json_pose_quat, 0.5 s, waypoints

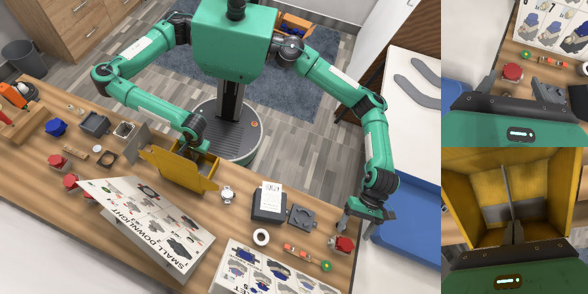R 559 -21 64, 5 -2 -100, -15 -99 1, 2. L 711 601 117, 65 -3 -76, -5 -100 0, 78. Base. Camera 965 154 964, -47 -8 -88, -26 97 5
{"right": {"position": [0.559, -0.021, 0.064], "rotation": [0.006, 0.997, -0.075, 0.024], "gripper": 0.002}, "left": {"position": [0.711, 0.601, 0.117], "rotation": [0.007, 0.938, -0.024, 0.347], "gripper": 0.078}, "base": [0.000, 0.000, 0.000]}

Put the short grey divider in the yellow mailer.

{"right": {"position": [0.561, -0.022, 0.053], "rotation": [0.010, 0.997, -0.079, 0.025], "gripper": 0.016}, "left": {"position": [0.711, 0.600, 0.117], "rotation": [0.008, 0.936, -0.026, 0.351]}}
